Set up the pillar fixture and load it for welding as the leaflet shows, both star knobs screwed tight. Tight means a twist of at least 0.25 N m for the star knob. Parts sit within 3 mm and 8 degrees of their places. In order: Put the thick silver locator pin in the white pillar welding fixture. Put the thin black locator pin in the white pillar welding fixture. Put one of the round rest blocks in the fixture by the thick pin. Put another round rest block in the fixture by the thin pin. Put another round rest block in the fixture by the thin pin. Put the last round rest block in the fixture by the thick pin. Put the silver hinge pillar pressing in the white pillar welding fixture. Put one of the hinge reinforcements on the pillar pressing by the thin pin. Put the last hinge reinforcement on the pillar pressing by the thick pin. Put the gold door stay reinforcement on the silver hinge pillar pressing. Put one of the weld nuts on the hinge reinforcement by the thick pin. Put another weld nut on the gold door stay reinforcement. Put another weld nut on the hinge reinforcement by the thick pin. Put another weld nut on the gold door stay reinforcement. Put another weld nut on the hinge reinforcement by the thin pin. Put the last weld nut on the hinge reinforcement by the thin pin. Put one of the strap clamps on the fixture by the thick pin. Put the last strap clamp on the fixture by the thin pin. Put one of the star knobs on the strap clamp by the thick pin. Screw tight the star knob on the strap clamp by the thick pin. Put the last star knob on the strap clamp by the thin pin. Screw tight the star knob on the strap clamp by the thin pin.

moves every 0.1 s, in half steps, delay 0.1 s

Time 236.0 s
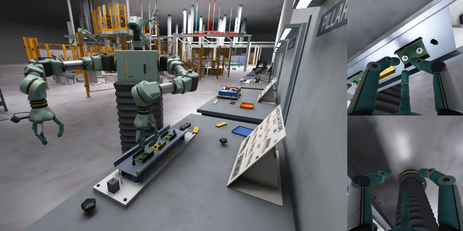C519 R354586428500600500470500595069t500458647i537521647m463521646e322510489 L470589421500600500452500413041t500529646i524486646m476486646e521524470

Lm491495500
Li503498500
hold
hold
hold
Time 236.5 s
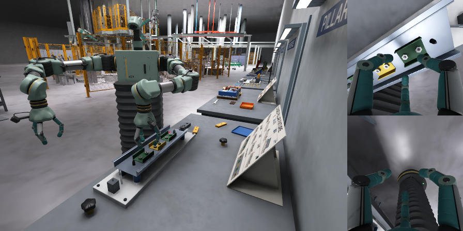C519 R354586428500600500470500595069t500458647i537521647m463521646e322510489 L470588421500600499451500413060t500538646i533481646m467481646e521524470

hold
B499499508
B498498522
B496496540
B495495555
B494494567
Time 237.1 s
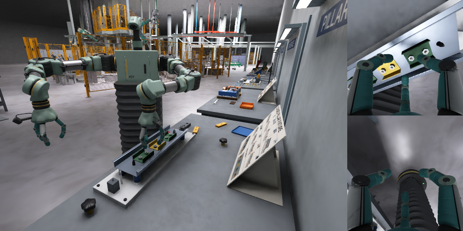C519 R366586422501600500461500592069t500458647i537521647m463521646e328510480 L482588425500600500460500408060t500538646i533481646m467481646e528524480

B494493574
B494493576
B494493574
B494494567
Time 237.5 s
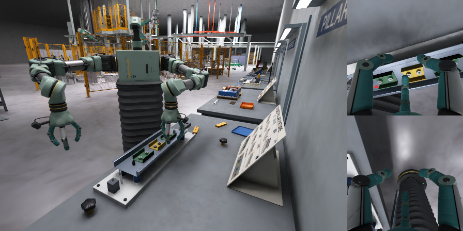C519 R391586413500600500445500584069t500458647i537521647m463521646e345510461 L504588437500600499477499403060t500538646i533481646m467481646e541524502

B495495557
B496496543
B498497527
B499499513
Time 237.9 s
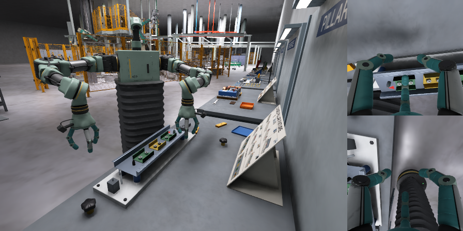C519 R413586409500600500433500574069t500458647i537521647m463521646e358510451 L521588451500600499492499400060t500538646i533481646m467481646e546524517

L500498502 B501501514
B503502526
B505502544
B506503558
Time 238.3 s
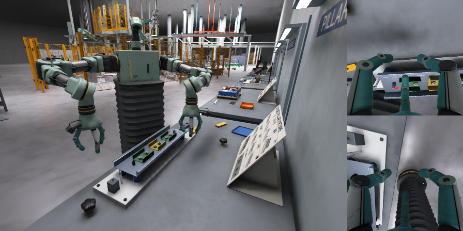C519 R424586407500600500428500570069t500458647i537521647m463521646e367510445 L529588456500600500499500400060t500538646i533481646m467481646e551524524

B507504568
B507504574
B507504576
B507504574
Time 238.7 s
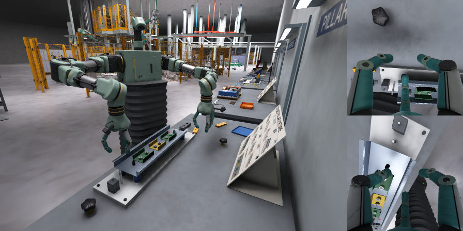C519 R455586407500600501417500556069t500458647i537521647m463521646e395510433 L550588472500600500516500401060t500538646i533481646m467481646e560524546

B507504567
B506503556
B504502541
B502501524
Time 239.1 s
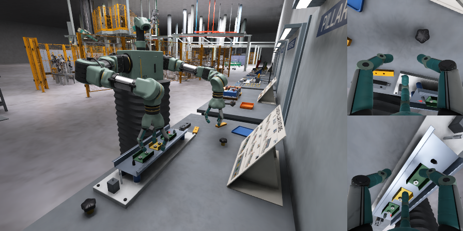C519 R485586411500600500409500541069t500458647i537521647m463521646e419510427 L567588493500600499533499406060t500538646i533481646m467481646e564524565

hold
hold
hold
hold
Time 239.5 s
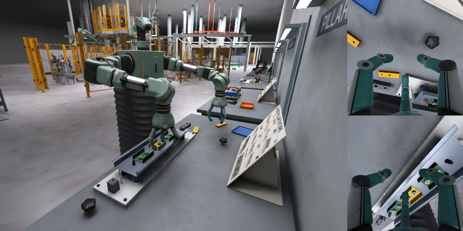C519 R489586412500600500408500538069t500458647i537521647m463521646e422510427 L569588496500600499536499407060t500538646i533481646m467481646e565524567

hold
hold
hold
hold
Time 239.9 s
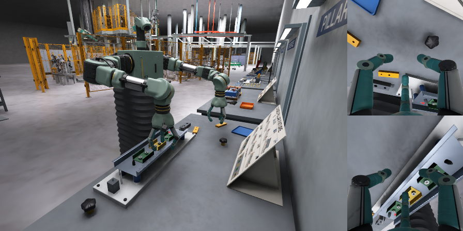C519 R490586412500600500408500538069t500458647i537521647m463521646e422510427 L570588496500600500536500407060t500538646i533481646m467481646e565524567

hold
hold
hold
L506486521500498500500
